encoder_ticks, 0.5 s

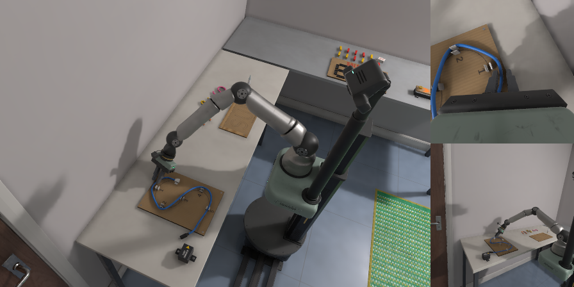R joints 4 60 44 84 -18 25 -43, 632 354 31, 17 56 -81, 95 -30 -1, 18. Torso joints 476. Base. Camera 143 1028 1276, 20 -61 -76, -92 -39 7
2099,2728,2551,3005,1844,2330,1559,18,476,0,0,2048

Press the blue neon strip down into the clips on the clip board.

2083,2848,2647,2819,1811,2544,1343,15,476,0,0,2048
